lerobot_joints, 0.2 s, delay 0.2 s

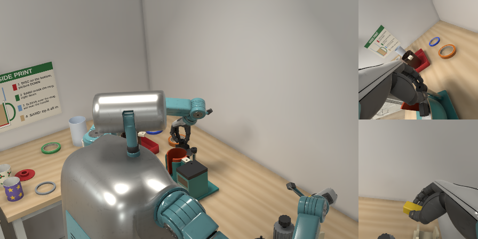R joints 25 61 -9 115 61 -52 55, 538 -301 242, 29 59 -76, 95 -25 17, 19, tips 15 29 124, 21 62 125, 4 62 125. L joints 96 44 -99 78 67 -110 137, 527 405 163, 0 0 -100, 27 -96 0, 24, tips 15 -27 124, 24 -66 125, 6 -66 125. Torso joints 325. Base. Camera -453 -963 1172, 51 72 -47, 80 -60 -5
{"right_j1.pos": 25.1, "right_j2.pos": 60.7, "right_j3.pos": -9.1, "right_j4.pos": 115.2, "right_j5.pos": 60.9, "right_j6.pos": -51.9, "right_j7.pos": 55.2, "right_grip.pos": 20, "right_thumb_x.pos": 15.5, "right_thumb_y.pos": 28.5, "right_thumb_z.pos": 124.3, "right_index_x.pos": 21.0, "right_index_y.pos": 62.5, "right_index_z.pos": 125.3, "right_middle_x.pos": 3.7, "right_middle_y.pos": 62.2, "right_middle_z.pos": 125.1, "left_j1.pos": 96.3, "left_j2.pos": 44.1, "left_j3.pos": -98.8, "left_j4.pos": 78.2, "left_j5.pos": 67.2, "left_j6.pos": -109.6, "left_j7.pos": 137.1, "left_grip.pos": 25, "left_thumb_x.pos": 15.5, "left_thumb_y.pos": -27.4, "left_thumb_z.pos": 124.1, "left_index_x.pos": 23.7, "left_index_y.pos": -66.3, "left_index_z.pos": 125.1, "left_middle_x.pos": 6.5, "left_middle_y.pos": -66.1, "left_middle_z.pos": 125.4, "t1.pos": 324.8, "forward.pos": 0.0, "left.pos": 0.0, "turn_left.pos": 0.0}

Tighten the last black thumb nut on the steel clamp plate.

{"right_j1.pos": 25.3, "right_j2.pos": 60.9, "right_j3.pos": -9.0, "right_j4.pos": 115.3, "right_j5.pos": 61.1, "right_j6.pos": -52.1, "right_j7.pos": 55.3, "right_grip.pos": 4, "right_thumb_x.pos": 16.0, "right_thumb_y.pos": 44.5, "right_thumb_z.pos": 119.4, "right_index_x.pos": 20.0, "right_index_y.pos": 53.7, "right_index_z.pos": 123.0, "right_middle_x.pos": 4.5, "right_middle_y.pos": 56.2, "right_middle_z.pos": 123.1, "left_j1.pos": 100.5, "left_j2.pos": 54.0, "left_j3.pos": -103.9, "left_j4.pos": 95.8, "left_j5.pos": 58.5, "left_j6.pos": -96.3, "left_j7.pos": 117.1, "left_grip.pos": 8, "left_thumb_x.pos": 15.5, "left_thumb_y.pos": -35.5, "left_thumb_z.pos": 122.2, "left_index_x.pos": 23.0, "left_index_y.pos": -63.1, "left_index_z.pos": 124.5, "left_middle_x.pos": 6.5, "left_middle_y.pos": -61.2, "left_middle_z.pos": 123.4, "t1.pos": 323.6, "forward.pos": 0.0, "left.pos": 0.0, "turn_left.pos": 0.0}
